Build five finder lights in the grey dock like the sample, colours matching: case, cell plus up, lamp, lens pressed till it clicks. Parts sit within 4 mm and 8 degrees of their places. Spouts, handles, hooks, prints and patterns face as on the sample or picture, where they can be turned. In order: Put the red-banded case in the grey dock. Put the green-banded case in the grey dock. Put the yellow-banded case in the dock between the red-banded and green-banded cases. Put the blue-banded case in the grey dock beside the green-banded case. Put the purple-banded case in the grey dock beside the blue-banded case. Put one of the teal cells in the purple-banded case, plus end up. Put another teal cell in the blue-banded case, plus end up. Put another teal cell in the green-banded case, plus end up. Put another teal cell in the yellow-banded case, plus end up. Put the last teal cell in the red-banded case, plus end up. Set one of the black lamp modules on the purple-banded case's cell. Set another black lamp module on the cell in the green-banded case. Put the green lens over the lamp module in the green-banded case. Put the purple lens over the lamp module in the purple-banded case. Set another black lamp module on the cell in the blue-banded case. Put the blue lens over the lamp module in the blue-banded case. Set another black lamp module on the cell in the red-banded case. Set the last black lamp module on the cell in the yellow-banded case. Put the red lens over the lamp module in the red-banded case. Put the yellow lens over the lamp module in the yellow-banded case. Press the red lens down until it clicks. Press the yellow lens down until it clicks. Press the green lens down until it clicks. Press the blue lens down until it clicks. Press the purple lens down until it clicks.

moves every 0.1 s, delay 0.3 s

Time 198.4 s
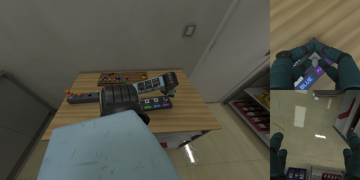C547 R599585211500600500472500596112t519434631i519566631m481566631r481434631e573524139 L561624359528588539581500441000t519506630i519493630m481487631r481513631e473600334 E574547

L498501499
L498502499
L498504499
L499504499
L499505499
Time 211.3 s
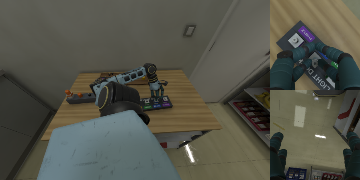C547 R599585211500600500472500596112t519434631i519566631m481566631r481434631e573524139 L544626351539587471441500420000t519507630i519494630m481487632r481512632e453588335 E574547

L499506499
L499513499
L499519499
L499519499
L499513499
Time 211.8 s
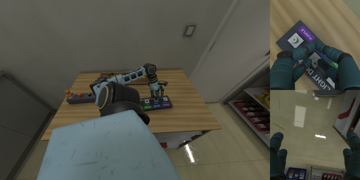C547 R599585211500600500472500596112t519434631i519566631m481566631r481434631e573524140 L544627351539588471441500419000t519507630i519494630m481487632r481512632e453588335 E574547

hold
hold
hold
hold
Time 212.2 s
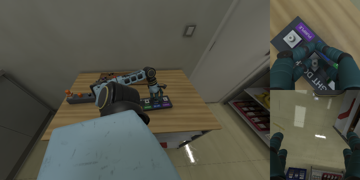C547 R599585211500600500472500596112t519434631i519566631m481566631r481434631e573524139 L544633351539587471441500420000t519507630i519494630m481487632r481512632e453589333 E574547

hold
Lt500502500i500499500m500503499r500497499
Lt500509500i500491500m500497499r500504499
Lt500513501i500486501m500492500r500508500
Lt500511501i500486501m500491500r500509500
Li500491500m500491500r500509500
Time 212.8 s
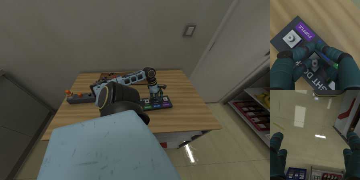C547 R599585211500600500472500596112t519434631i519566631m481566631r481434631e573524140 L544633351539588471441500419000t519508631i519494631m481487631r481512631e453589334 E574547

Lm500492500r500508500
Lr500505500
Lr500500501
Lm500501500r500498500
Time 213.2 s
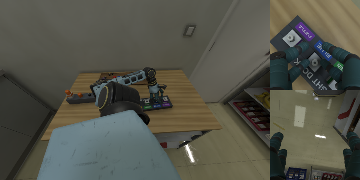C547 R599585211500600500472500596112t519434631i519566631m481566631r481434631e573524140 L544633351539588471441500419023t519520631i519480631m481481631r481519631e453589334 E574547

Lm500503500
hold
Lr500499500
hold
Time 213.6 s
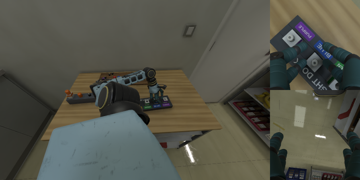C547 R599585211500600500472500596112t519434631i519566631m481566631r481434631e573524139 L544634351539588471441500419025t519521631i519479631m481476631r481523631e453589333 E574547

hold
L494493503500498500500
L486486508500495500500
L472483518500490500500
L459484526500485500500
L448488532500481500500
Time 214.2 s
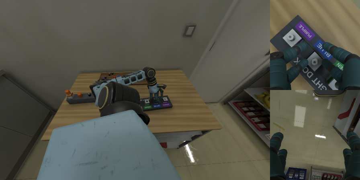C547 R599585211500600500472500596112t519434631i519566631m481566631r481434631e573524139 L543633352539588472442500419025t519521631i519479631m481479631r481522631e453589333 E574547

L443491535500479500500
L441493536500478501500
L441495537500478501500
L442496537501478501500e484497480
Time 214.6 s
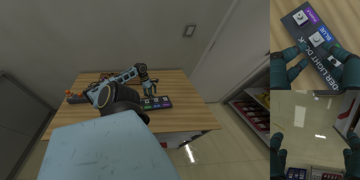C547 R599585211500600500472500596112t519434631i519566631m481566631r481434631e573524139 L530628361544587478456500410025t519521631i519479631m481479631r481522631e447590327 E574547

L441497538501478501500e491502482
L441497537501478501500e497507485
L441498537500478500500
L441500536500478500500
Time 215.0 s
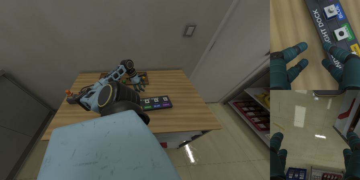C547 R599585211500600500472500596112t519434631i519566631m481566631r481434631e573524140 L511626373548587490480500402025t519521631i519479631m481479631r481522631e441590318 E574547

L442500537500478500500
L441501537501478501500
L441501537501478501500
L441502537501478501500
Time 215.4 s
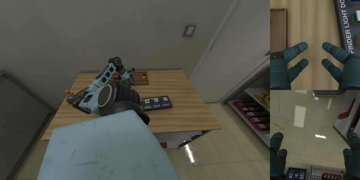C547 R599585211500600500472500596112t519434631i519566631m481566631r481434631e574524140 L492626386549587502504499400026t519521631i519479631m481479631r481522631e440592314 E574547

L442503536501478501500
L442504536501478501500
L442505536501478501500
L443507535500479501500
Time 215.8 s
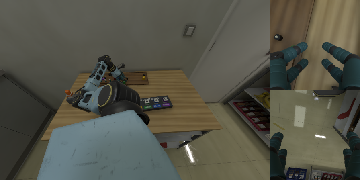C547 R599585211500600500472500596112t519434631i519566631m481566631r481434631e574524140 L472626399547587514529499404026t519521631i519479631m481479631r481521631e439590315 E574547

L446509533500480501500
L456512527501483501500
L468513520501487501500
L481509511
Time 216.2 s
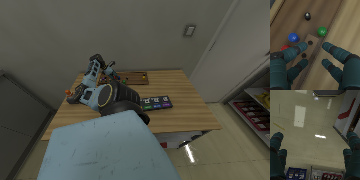C547 R599585211500600500472500596112t519434631i519566631m481566631r481434631e574524140 L453628411542587524551499414026t519521631i519479631m481479631r481521631e440587321 E574547

hold
hold
hold
hold
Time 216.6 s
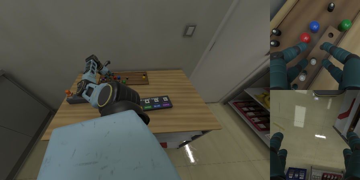C547 R600585211500600500472500596112t519434631i519566631m481566631r481434631e574524139 L443632417539587530562499421026t519521631i519479631m481479631r481521631e442583327 E574547

L500505499
L499510499
L499514499
L499514499
L500510499
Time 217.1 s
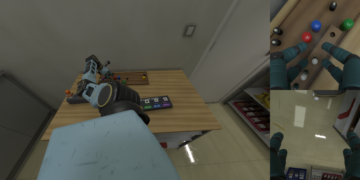C547 R600585211500600500472500596112t519434631i519566631m481566631r481434631e574524139 L443632418538587530562500422026t519521631i519479631m481479631r481521631e442583327 E574547

L500505499
hold
hold
hold
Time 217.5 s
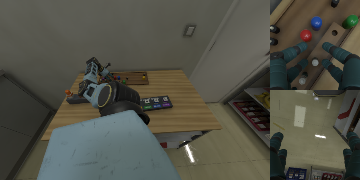C547 R599585211500600500472500596112t519434631i519566631m481566631r481434631e574524139 L443637418538587530562500422026t519521631i519479631m481479631r481521631e443584328 E574547

Lt500494499i500504500m500504500r500495500
L500498499
Lt500494500i500504500m500504500r500495500
Lt500496500i500504500m500504500r500495500
Lt500496500i500504500m500504500r500495500
Lt500495500i500504500m500504500r500495500
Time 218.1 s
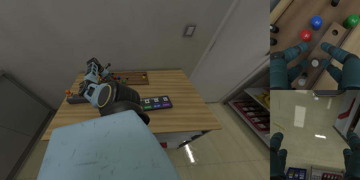C547 R600585211500600500472500596112t519434631i519566631m481566631r481434631e574524139 L443637418538588530562500422019t519517631i519481631m481481631r481518631e443584328 E574547

Lt500495500i500504500m500504500r500495500
Lt500495500i500504500m500504500r500497500
Lt500495500i500504500m500499500r500500499
Lt500496500i500504500r500500499
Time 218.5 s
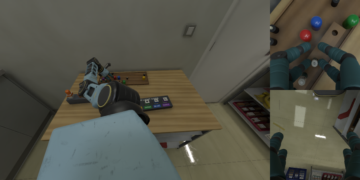C547 R600585211500600500472500596112t519434631i519566631m481566631r481434631e574524139 L443637418538588530562500422010t519511631i519485631m481485631r481513631e443584328 E574547

Li500504500
Li500504500
Li500501500m500501500
Lt500495498i500506497m500507498r500493498
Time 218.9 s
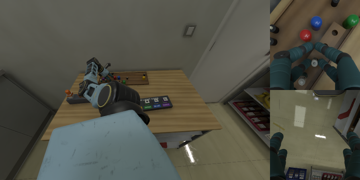C547 R599585211500600500472500596112t519434631i519566631m481566631r481434631e574524140 L443637418538588530562500422000t519506631i519490631m481485631r481513631e443584328 E574547

Lt500490495i500514493m500515494r500485494
Lt500490495i500515493m500516494r500485494
Lt500497498i500504498m500505498r500496498
Lt500498500i500503499m500503499r500497499
